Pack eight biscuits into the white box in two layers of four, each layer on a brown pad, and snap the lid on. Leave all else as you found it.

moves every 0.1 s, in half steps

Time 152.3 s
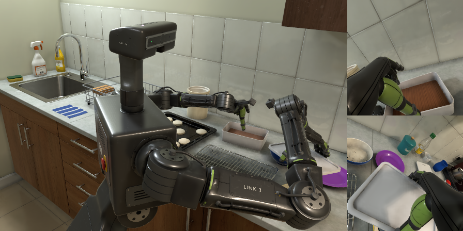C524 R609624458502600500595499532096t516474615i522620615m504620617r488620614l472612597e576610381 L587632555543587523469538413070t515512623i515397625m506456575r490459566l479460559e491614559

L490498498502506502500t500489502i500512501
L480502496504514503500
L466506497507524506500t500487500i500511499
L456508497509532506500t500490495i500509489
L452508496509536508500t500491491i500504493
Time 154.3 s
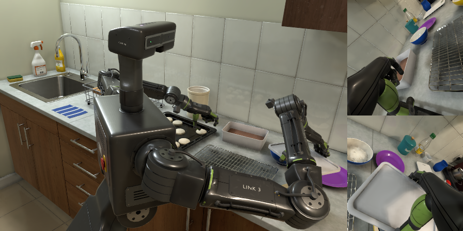C524 R609623458502600500595499532096t516474615i522620615m504620617r488620614l472612597e576610381 L543644552535593506407534514038t515489614i516416615m506456575r490459566l479460559e429595563

L454508495511534508500
L454510495511536508500
L454510495511538508500
L453510492511538508500
L453508490511538508500
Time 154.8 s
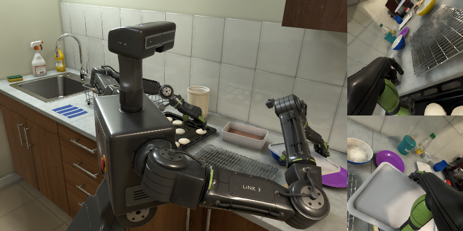C524 R609623458502600500595499532096t516474615i522620615m504620617r488620614l472612597e576610381 L530647551529595505415524548038t515489614i516416615m506456575r490459566l479460559e422591561

L455508493511536508500e487504495
L454510495511536508500
L454510495513538509500
L453510492513538509500
L455508493511536508500
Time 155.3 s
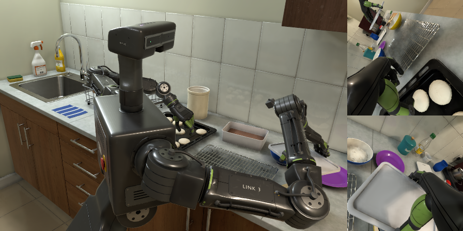C524 R609623458502600500595499532096t516474615i522620615m504620617r488620614l472612597e576610381 L517651550524597506436511576038t515489614i516416615m506456575r490459566l479460559e419591559

L455510493510536510500
L456510493510534510500
L464506495509526506500
L476502495505518503500
L487500495
